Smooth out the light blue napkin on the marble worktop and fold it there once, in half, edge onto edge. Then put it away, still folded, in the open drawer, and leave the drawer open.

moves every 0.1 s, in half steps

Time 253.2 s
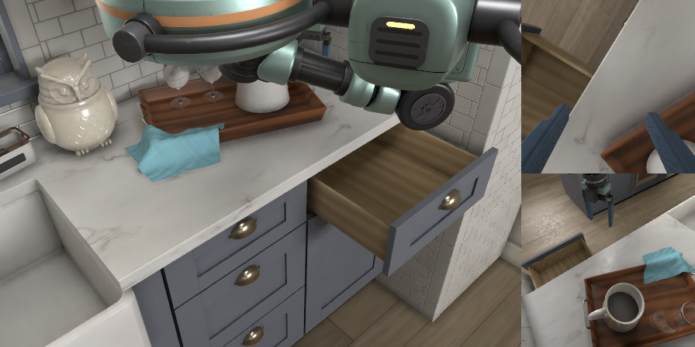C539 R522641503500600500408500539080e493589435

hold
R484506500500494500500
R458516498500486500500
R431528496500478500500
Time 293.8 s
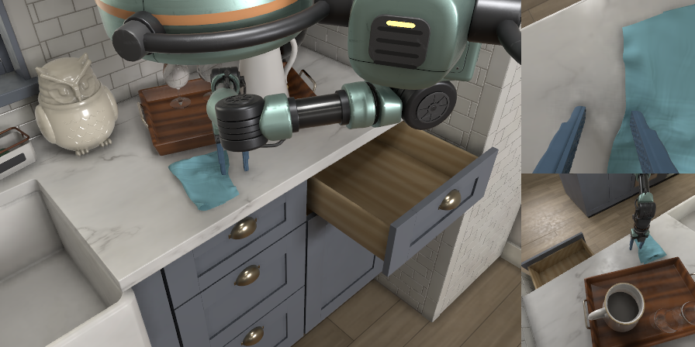C539 R478698494500600500402500479046e490615422

R509508504
R519504510
R522504513
R524504513
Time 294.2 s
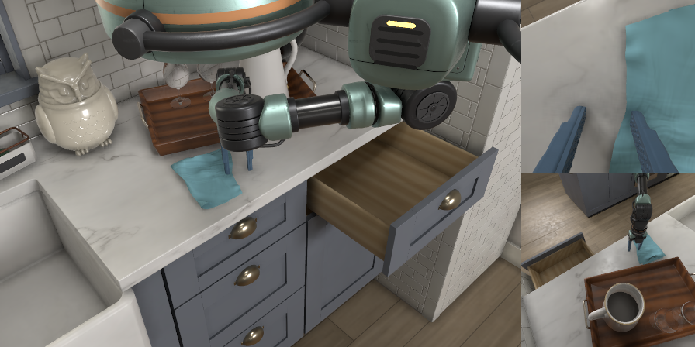C539 R481698496499600500402499478046e490616423

R523504511
R523500511
R514484507
R499466502
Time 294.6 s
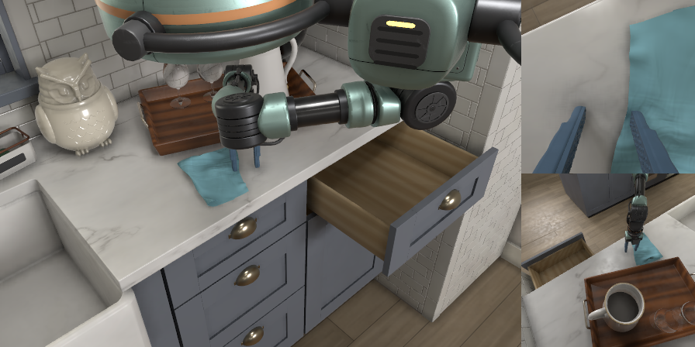C539 R485697498500600500402500479046e490615425

R474460494
R454466489e500478492
R450476490
R457484492
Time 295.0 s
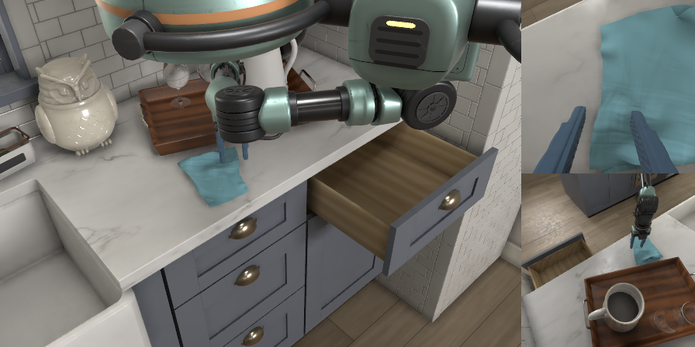C539 R477690496500600500402500479046e490611423

R476492494
hold
hold
hold
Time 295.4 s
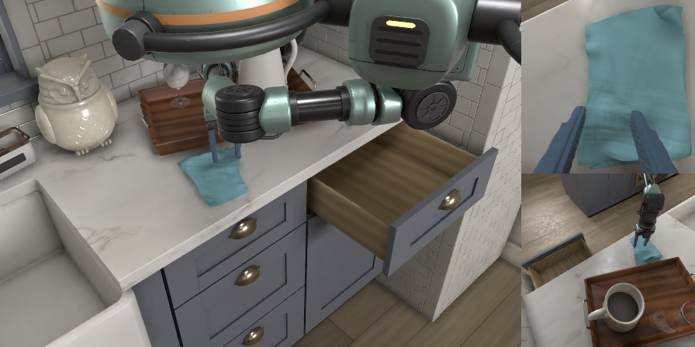C539 R474689495500600500402500479046e490611423

R486502487500490500466
R472506470500480500500
R460508456500472500500
R457510451500468500500e505502470
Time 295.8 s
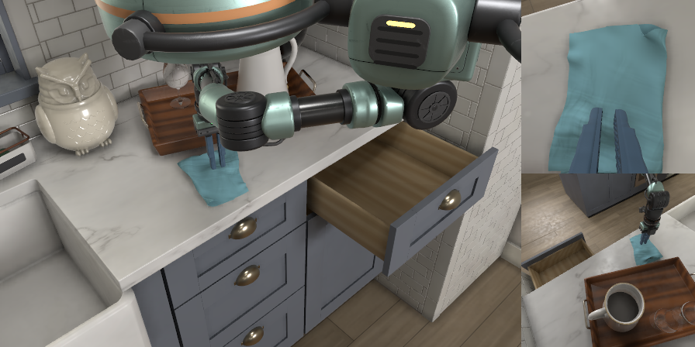C539 R467690488500600500407500463012e491612419

R463512460500472500500e504498476
R474512471500478500500
R486516483
R491520490
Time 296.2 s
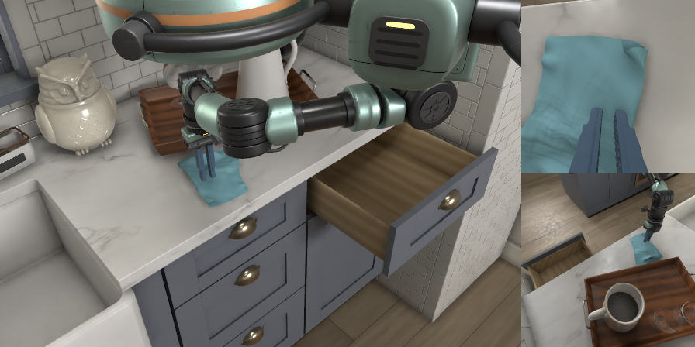C539 R463693482500600500413500451012e492613415

R495522495
R498524499
R493516496
R484504492
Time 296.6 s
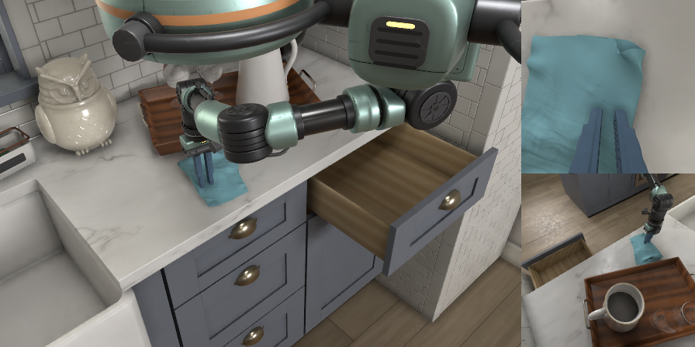C539 R461697481500600500413500451012e492615415

R479500489
R481500488
R481500488
R479500489
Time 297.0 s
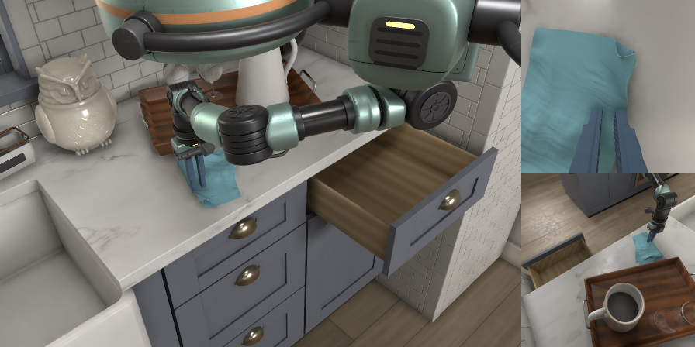C539 R456697479500600500413500451012e492616415

R479500489
R481498488
R483496490
R485490491
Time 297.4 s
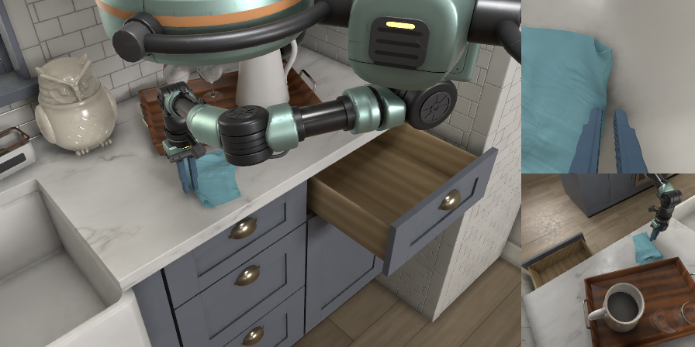C539 R452697476500600500413500451012e492616414

R490476494
R496464501500498500538
R498466515e495478514
R497474530
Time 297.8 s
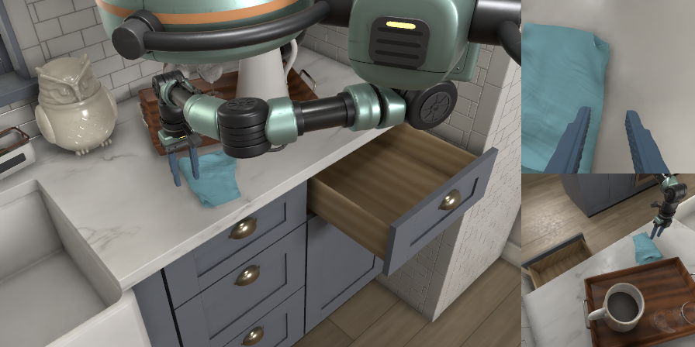C539 R451690478500600500413500451043e492613415

R494476543
R494472549
R494474543
R495482530
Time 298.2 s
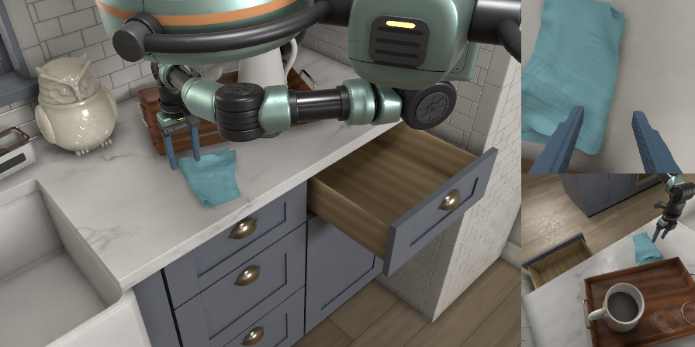C539 R450684487501600500413500451050e490611424

R498492515
R499498504
hold
hold
R518518498500504500462
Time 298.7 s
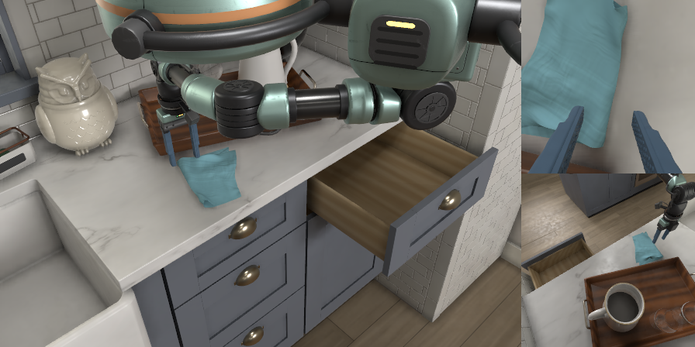C539 R450684489500600500413500451050e490611426

R534536496500506500500
R532538494e502510483
R524532496500504500500
R514528497
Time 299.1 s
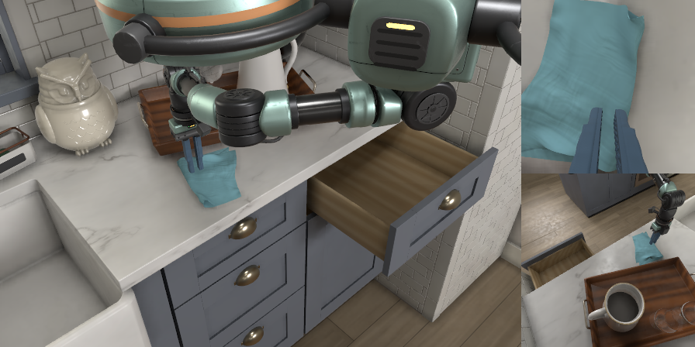C539 R456691488500600500411500454012e490613422

R506526499
R502524500
R500522500
R491514496
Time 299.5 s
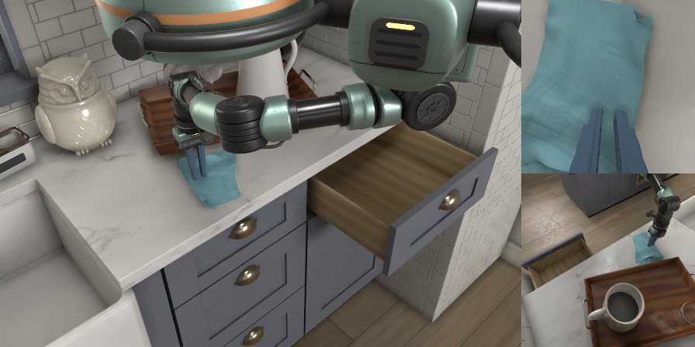C539 R457696488500600500411500454012e490616422

R483504490
R479500489
R479500489
R479500489
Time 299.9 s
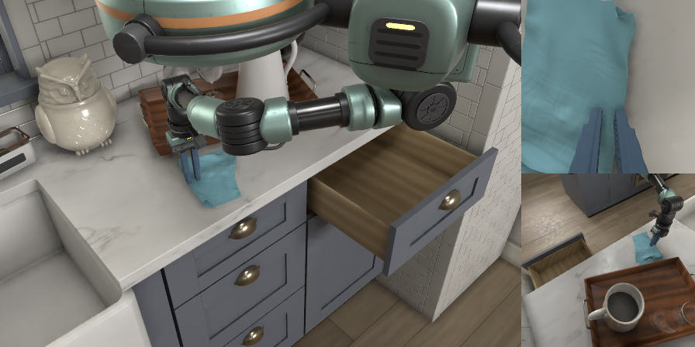C539 R452697485501600500411501454012e490617422

R479500489
R479500491
R479498491
R481494490
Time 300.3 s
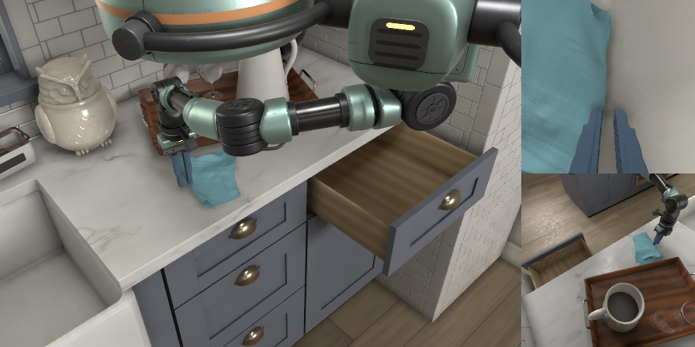C539 R448697483501600500411501454012e490618423

R485488491
R491476496e500478500
R498464500500500502538e498476499
R506462515e497480505
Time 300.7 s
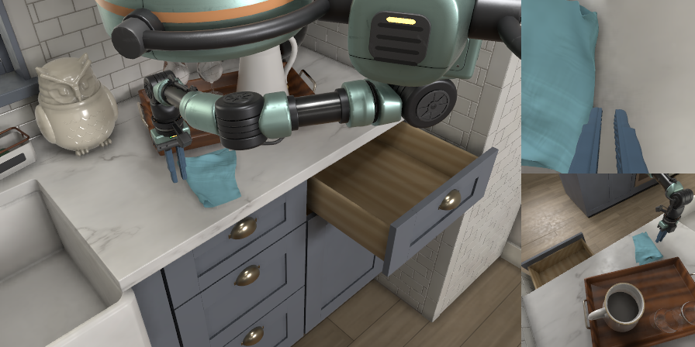C539 R446692482500600500411500454018e490614423

R513464526e495482514
R514464532
R513470530
R509482518
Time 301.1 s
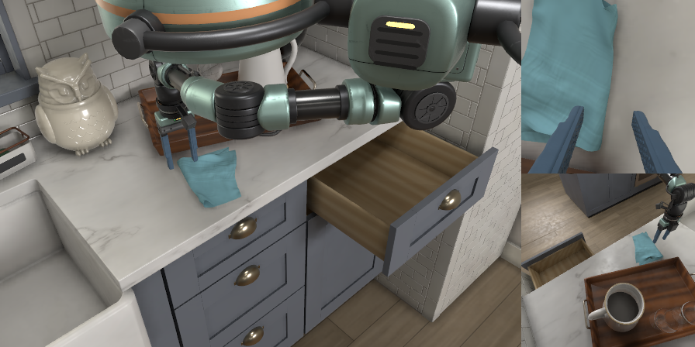C539 R448684488500600500411500454050e490610425

hold
hold
hold
R501520504
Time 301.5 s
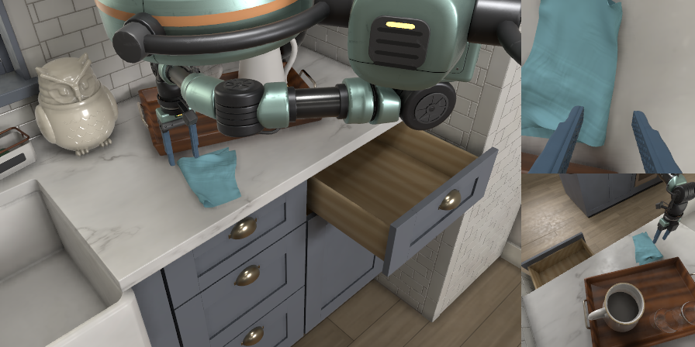C539 R449684489500600500411500454050e490610426

R502538510500504500500
R503546512500506500500
R504546509498506500500
R504540509500504500500
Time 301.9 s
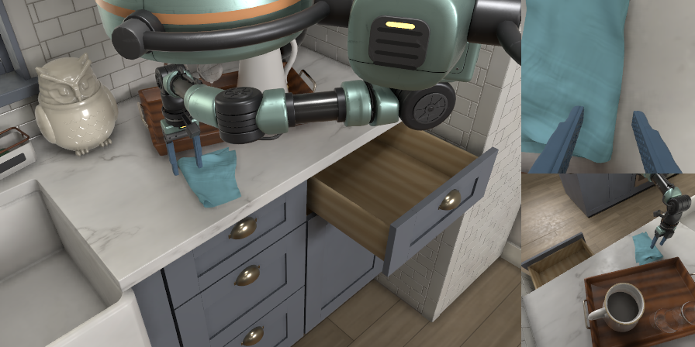C539 R450694491500600500409500458050e489616429

R502534510500504500500
R501526504e501508506
R500516500500500500475e500502502
R502506501
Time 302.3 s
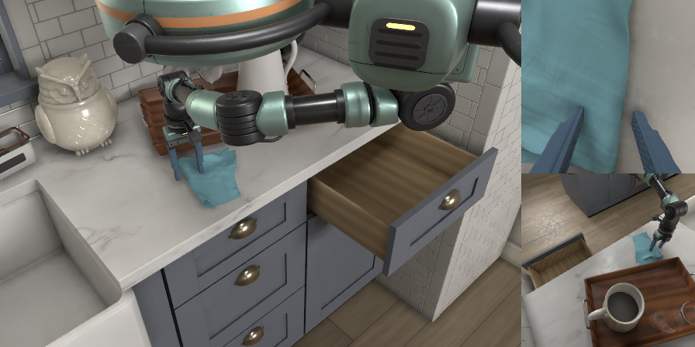C539 R450698492500600500409500459049e489618430

R504506501500500500460
R502506501500500500490
R502506500500500500490
R504506501500500500495
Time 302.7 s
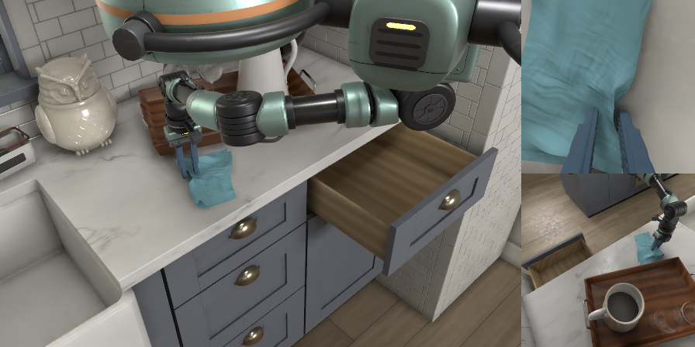C539 R450698493500600500409500459019e489618430

R507506502498500500480
R507506502
R507502502
R509482502
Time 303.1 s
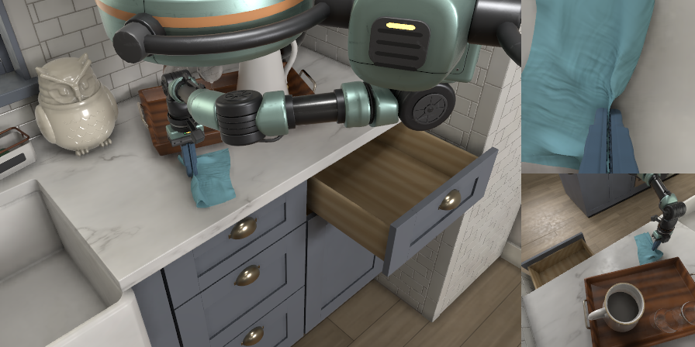C539 R452698493500600500409500459002e489618430

R509458502
R509436504
R512430505
R512434505e501458496
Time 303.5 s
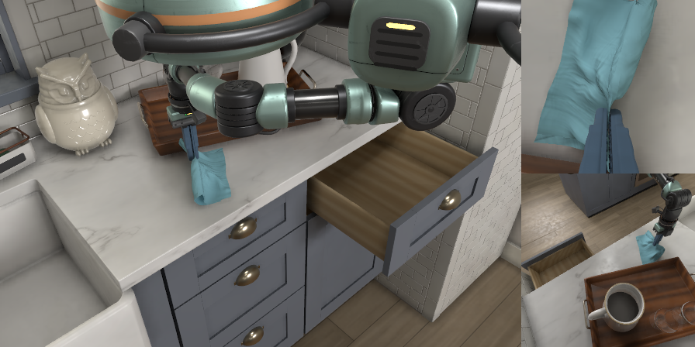C539 R454684494500600500409499459002e489612428

R512446505
R507468502
hold
hold
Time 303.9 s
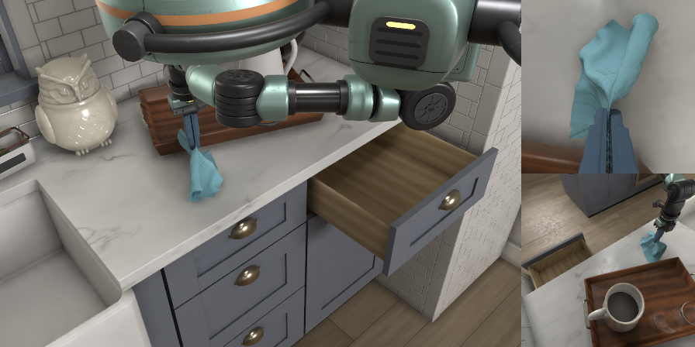C539 R455679494500600500409500459002e490607428

hold
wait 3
R516478508500492500500
R533452519502482500500
R549434525500474500500
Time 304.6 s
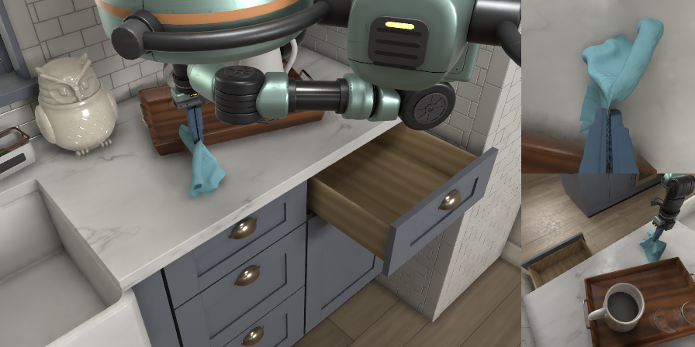C539 R459674497500600500412500453002e490605428

R562428526500470498500e506454507
R575434527500472498500e507454504
R587446526500478500500e507460504
R596462524500488500500e507470502
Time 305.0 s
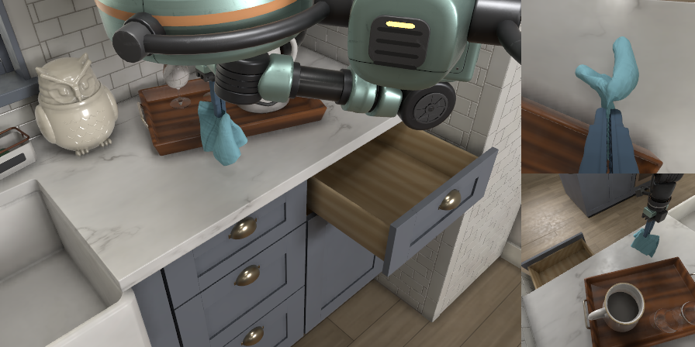C539 R475659502499600500423499436002e491595429

R600476521e506476507
R603484518e505480513
R605490517e504482517
R605494515e504484524
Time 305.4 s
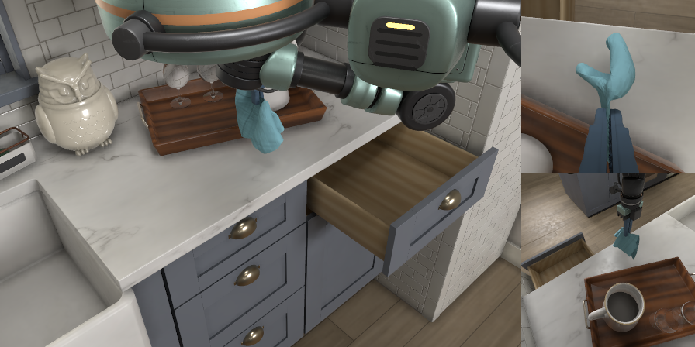C539 R498655506499600500424499435002e492590431

R605492517e504484532
R605494517e506484540
R605496515500500498500e501502547
R605496515e499518556
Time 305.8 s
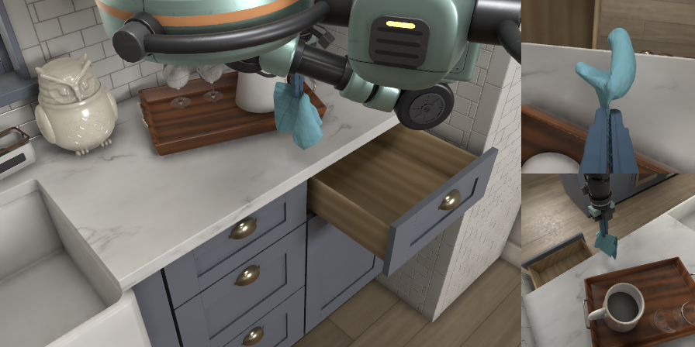C539 R521654510499600500424499435002e493588440

R603498516e507504562
R605500517e517488568
R605502515e522490573
R605504515e522516581
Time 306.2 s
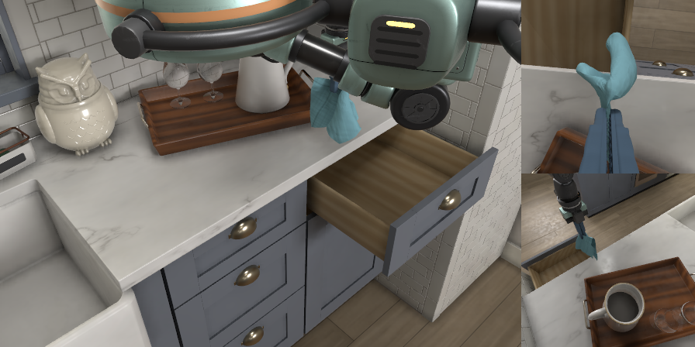C539 R544654514499600500424499435002e497587456

R605506515e529518585
R605510517e542504586
R605512517e551492582
R603516516
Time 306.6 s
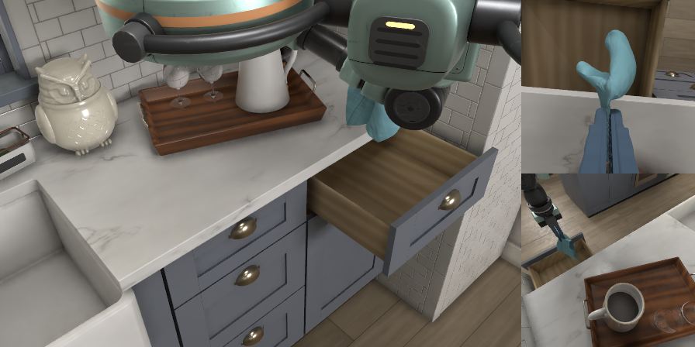C539 R568656517499600500424499435002e506588475

R601522516
R596536522
R589548526
R577562528
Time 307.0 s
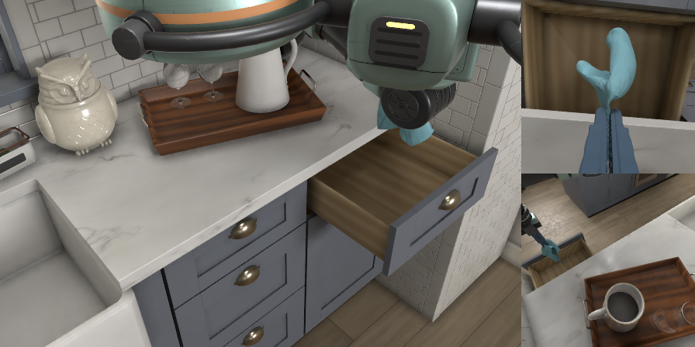C539 R589664522499600500424499435002e521591492

R565574529e559534549
R553584532
R544590535
R536592537
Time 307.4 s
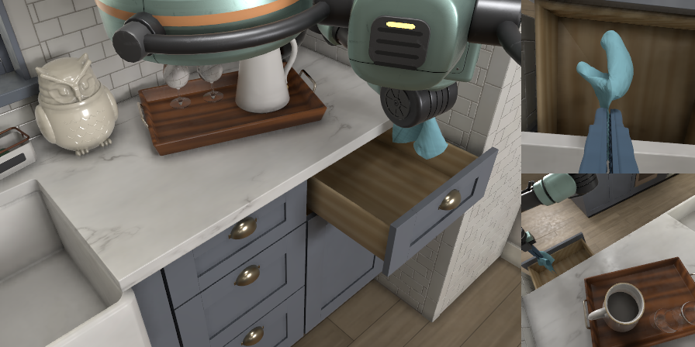C539 R602682529500600499424499435002e534602502

R528594538e545556524
R517594543e537554518
R507592546e529556509
R492588535503500497500e511552501
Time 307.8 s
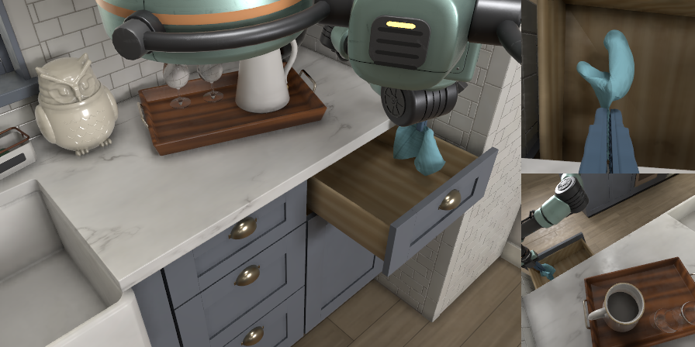C539 R606700537500600499424499435002e542614506

R478582518505500495500e490544494
R464570496506500492500
R459560477508500492500
R456552465508500492500
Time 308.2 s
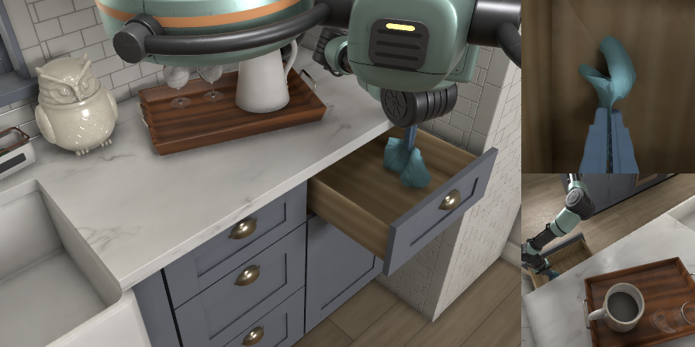C539 R599719538505600504424506436002e536623503

R453546460508500490500
R451540459508498490500e438510464
R450538457508498490500
R450536457508500492500
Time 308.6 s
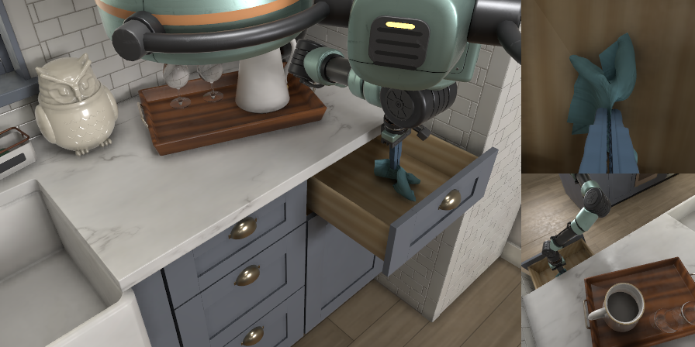C539 R589729529512599511425516436002e523626495

R453536458506500492500
R456532463
R461530466
R461532468
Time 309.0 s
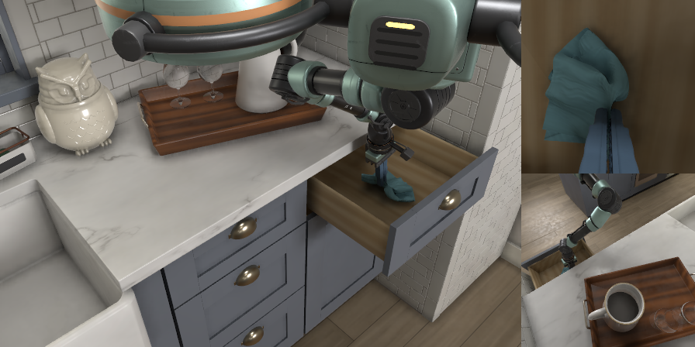C539 R579736520516598513426521436002e513630486

R461532468e479510474
R466530471e482506478
R471526476
R482514486
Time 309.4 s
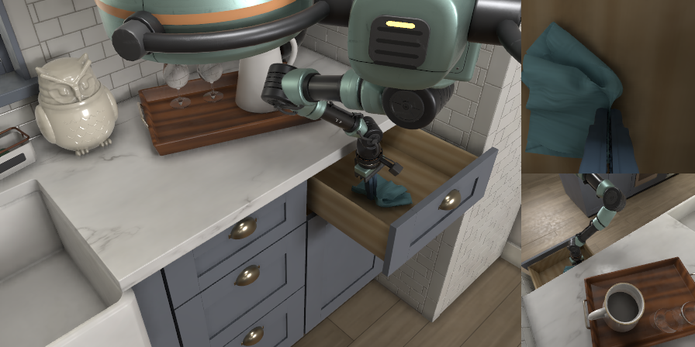C539 R572742514516598513426521436002e509632481

R493504496
hold
R500500500
hold
hold
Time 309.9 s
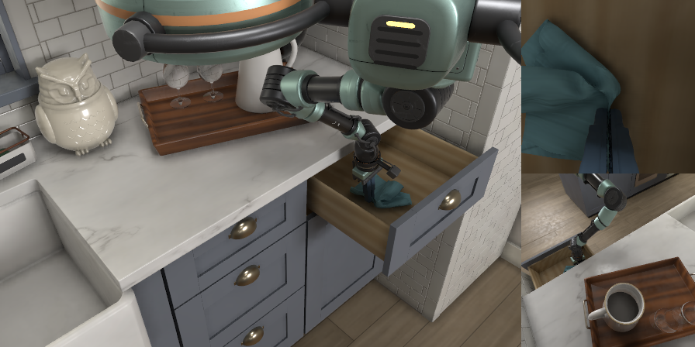C539 R571743513516598513426520436002e508633480

R504500507502494501500
R506500515503484505500
R507500521506476509500
R510502524507472513500
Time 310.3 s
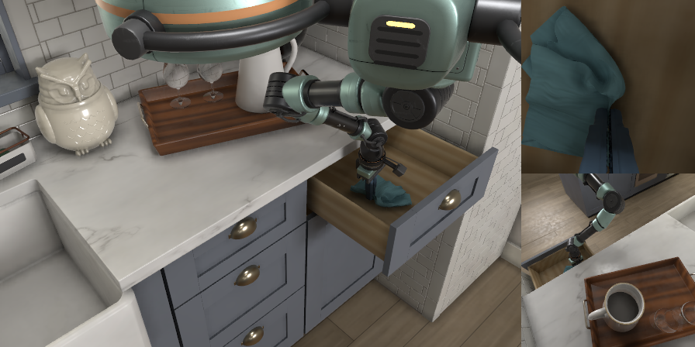C539 R572743516510598517432520429002e510636480

R512502524507470513500
R512500524507470513500e528530514
R512500524507470511500e533528517
R510500524507472511500e531536507
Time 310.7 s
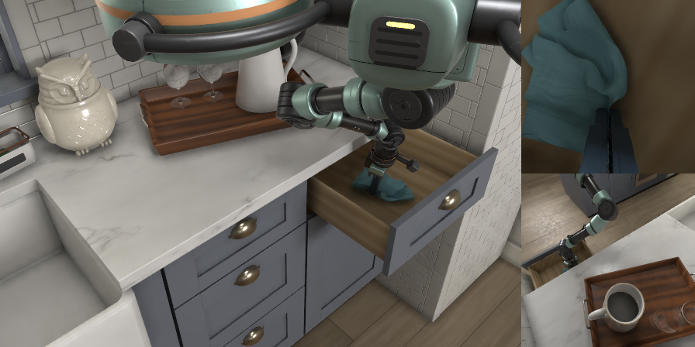C539 R574743522495597523450518415002e516643483

R507500519506476509500e526538498
R505500511504482507500e519532495
hold
R500500502
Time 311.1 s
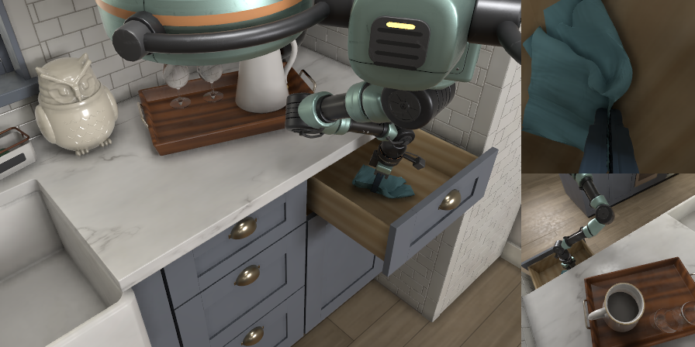C539 R575743525488596525459518411002e520650482

hold
hold
R494500493501506496500
R486500485502510493500
R479500481502514491500
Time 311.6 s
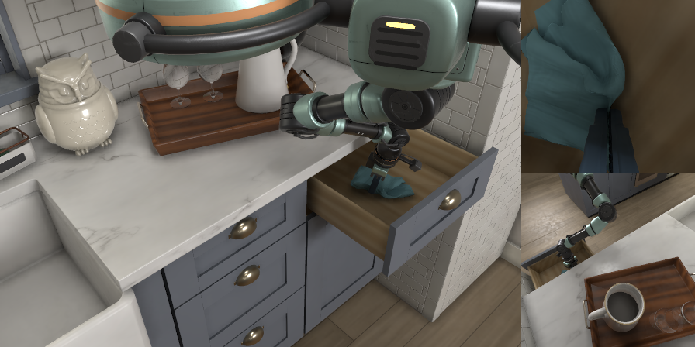C539 R573743523493596526455521413002e517649480

R478500479501516489500
R481500482501514489500
R486498485500510492526
R493498489499506496500
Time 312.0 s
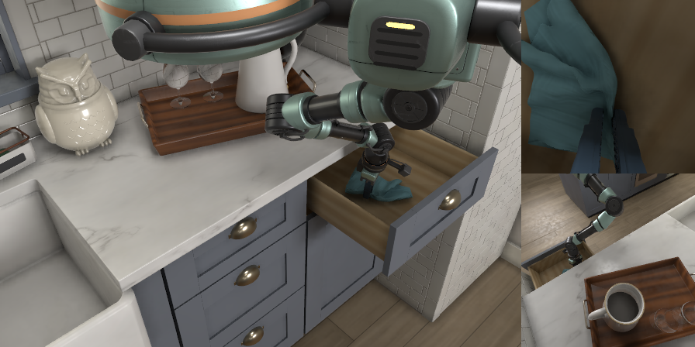C539 R570743519502596527448524418017e509645474

R497494495
R500478492
R502460485
R508452484e488474501
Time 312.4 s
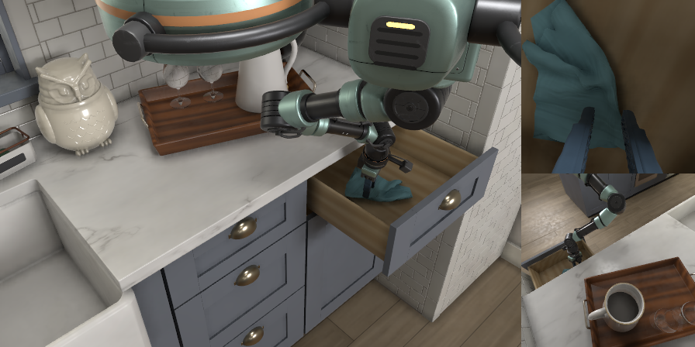C539 R570737516502596527448524418028e507642472

R515452484500498500500e493478506
R523464486494492499500
R532478488485484499500
R543486491479480499500
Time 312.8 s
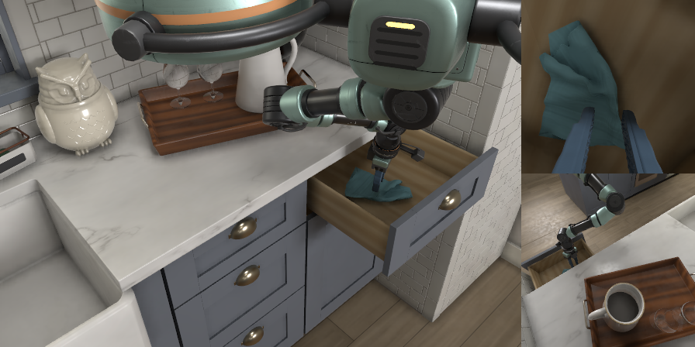C539 R576730513501598520455519413028e508640475

R550490492477478499500
R555492490477478497500e546520538
R553492491479478499500e546518536
R544494493484482500500e540516527
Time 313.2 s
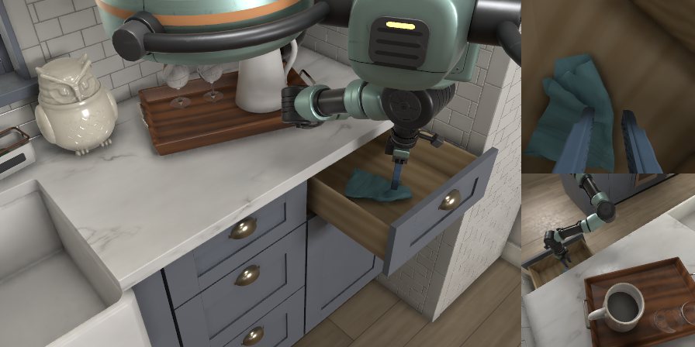C539 R587728511499600504470504405028e518645483

R532496496487486499500
R516498498
R506500499
hold
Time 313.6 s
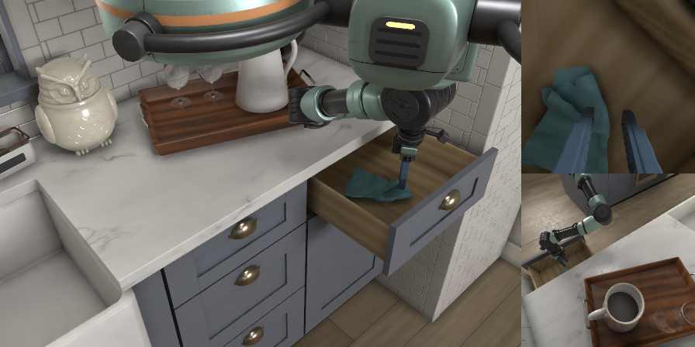C539 R591727511500600500475500403028e522647486

hold
R502508508500490500478
R503516514500478500500
R505524519500470500500
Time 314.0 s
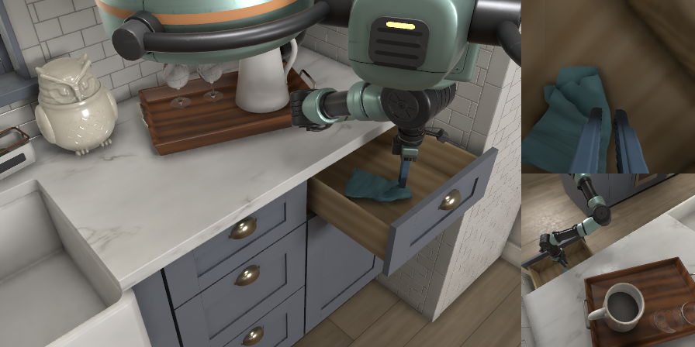C539 R591730513500600500486500401005e523649485

R507528521500466500500
R507530521500464500500
R507528521502464500500
R506528517502468500500e519540479
